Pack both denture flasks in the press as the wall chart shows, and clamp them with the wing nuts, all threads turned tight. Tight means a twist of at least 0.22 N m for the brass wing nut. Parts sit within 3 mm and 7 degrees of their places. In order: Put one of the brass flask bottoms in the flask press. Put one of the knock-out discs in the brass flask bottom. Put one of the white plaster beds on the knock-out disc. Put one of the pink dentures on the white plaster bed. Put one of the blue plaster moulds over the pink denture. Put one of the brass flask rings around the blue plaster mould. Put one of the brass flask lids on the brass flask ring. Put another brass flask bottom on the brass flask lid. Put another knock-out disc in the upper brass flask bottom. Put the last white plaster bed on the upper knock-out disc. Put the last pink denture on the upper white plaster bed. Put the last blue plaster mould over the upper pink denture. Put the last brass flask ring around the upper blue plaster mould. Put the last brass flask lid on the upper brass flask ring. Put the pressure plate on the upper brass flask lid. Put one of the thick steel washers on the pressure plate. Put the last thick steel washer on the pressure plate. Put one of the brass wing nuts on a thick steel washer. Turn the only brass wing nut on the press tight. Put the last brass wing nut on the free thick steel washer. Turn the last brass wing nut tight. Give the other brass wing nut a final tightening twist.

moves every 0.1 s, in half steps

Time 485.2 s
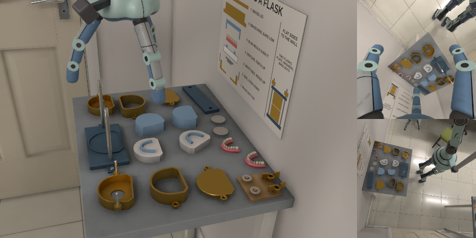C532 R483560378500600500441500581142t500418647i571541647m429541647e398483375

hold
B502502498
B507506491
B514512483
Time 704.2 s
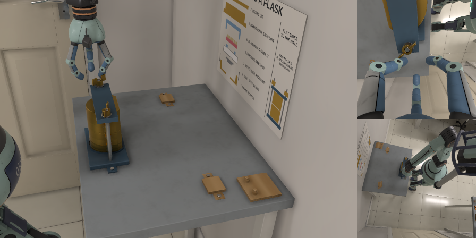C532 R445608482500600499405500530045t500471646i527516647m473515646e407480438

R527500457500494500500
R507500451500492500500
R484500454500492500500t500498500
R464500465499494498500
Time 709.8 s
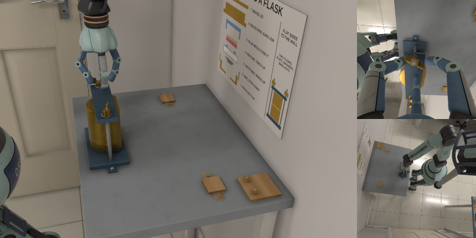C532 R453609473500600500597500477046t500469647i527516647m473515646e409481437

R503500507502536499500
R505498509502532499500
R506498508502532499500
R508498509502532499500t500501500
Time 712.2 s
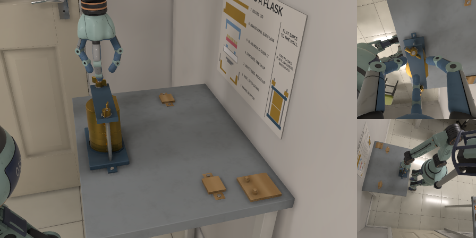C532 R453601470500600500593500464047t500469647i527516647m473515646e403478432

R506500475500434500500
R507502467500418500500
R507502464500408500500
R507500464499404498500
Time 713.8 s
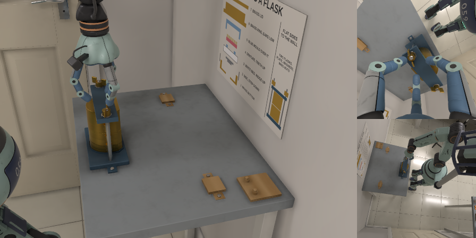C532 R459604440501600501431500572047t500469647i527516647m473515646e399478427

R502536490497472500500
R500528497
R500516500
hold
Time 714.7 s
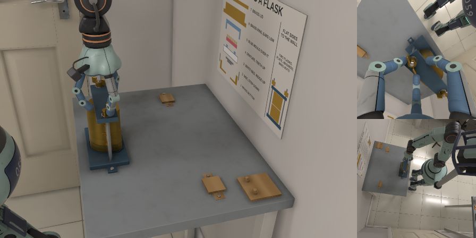C532 R460609440500600500447500585047t500469647i527516647m473515646e405479428

R509500505501592502500
R508500501501594502500t500501500
R504502499501594502500
R502502499500594503500t500502499
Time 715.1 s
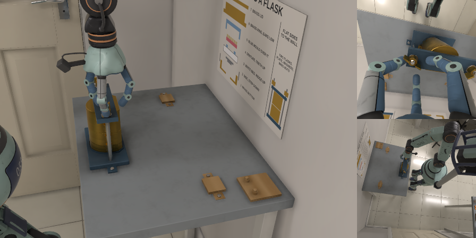C532 R463609440501600501514499599047t500467647i527516647m473515646e407479429

R500500497500590503500
R499502498500570500500t500503499
R496502501500548500500
R493500503501536502500t500504499
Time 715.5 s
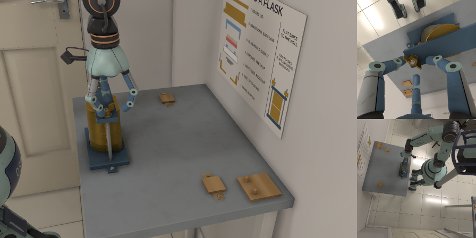C532 R464609439501600500561499580047t500467647i527516647m473515646e408480429

R493500503501532502500
R494500502501534502500
R494500505500534503500t500504499
R497500505500488500500
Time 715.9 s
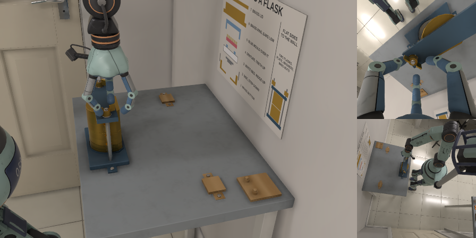C532 R465609438500600501577500564047t500468647i527516647m473515646e408480429

R497500505t500504499
hold
R500500503500500500500
Rt500504500
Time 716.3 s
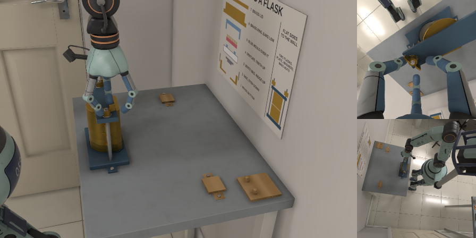C532 R464609439501600501569499572046t500469646i527516647m473515646e408480429

R501496502
R503488500498500501500
R504476499t500503499
R503462500t500501499
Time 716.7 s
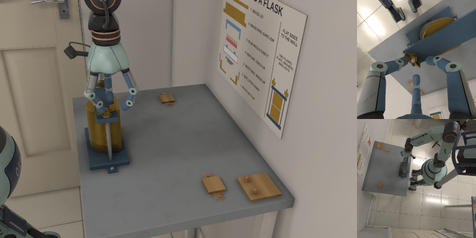C532 R465606439500600500570500572044t500472647i527516647m473515646e407479428

R500454500t500499499
R499458498t500497500
R500468500
R501482502t500498501
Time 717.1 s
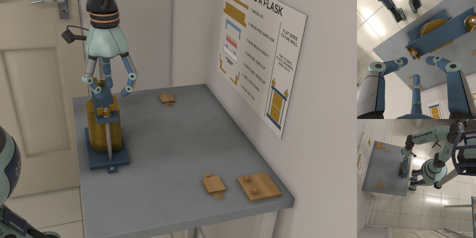C532 R465597439500600500570500572046t500470646i527516647m473515646e400478427

R500492500
hold
hold
hold
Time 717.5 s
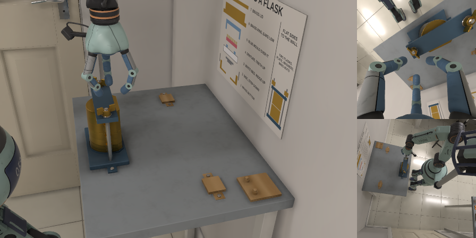C532 R465596439500600500569500572046t500469647i527516647m473515646e399477427

R500482500t500488500i510506500m490506500
R496460498t500476500i520512500m480512500
R486440496t500467500i529517500m471517500
R477430493t500474500i523513500m477514500
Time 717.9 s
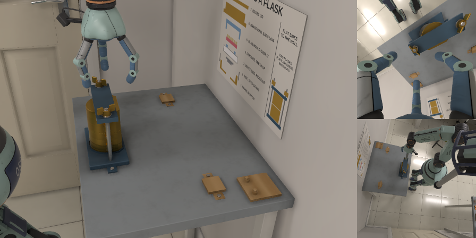C532 R464588438500600500569500572089t500446647i545526647m455526647e393477426

R468432492t500486499i514508499m486508499
R464442490
R470458491
R479472493
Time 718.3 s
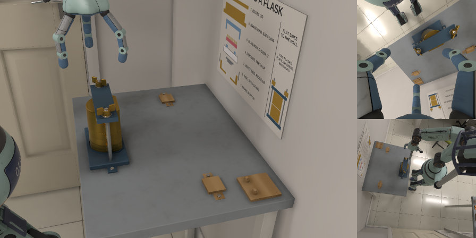C532 R456575436501600500569499572119t500432647i558534647m442534647e378476423

R490486498
R497496500
hold
hold
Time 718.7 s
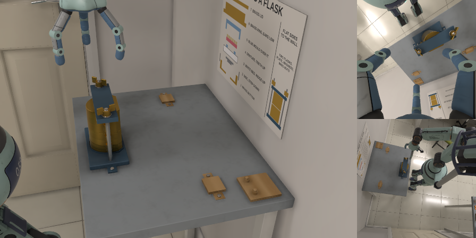C532 R455574436500600500569500572119t500432646i558534647m441534646e376476423

hold
hold
hold
hold
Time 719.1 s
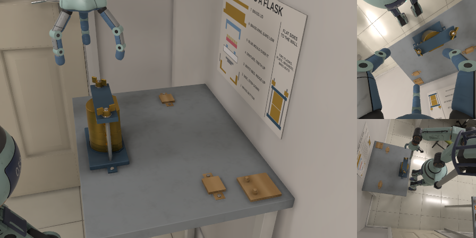C532 R455574436500600500569500572119t500432646i558534647m441534646e376476423

hold
hold
hold
hold
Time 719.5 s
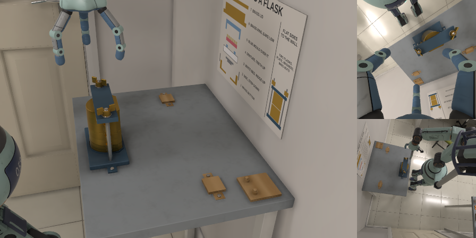C532 R455574436500600500569500572119t500432646i558534647m441534646e376476423

done
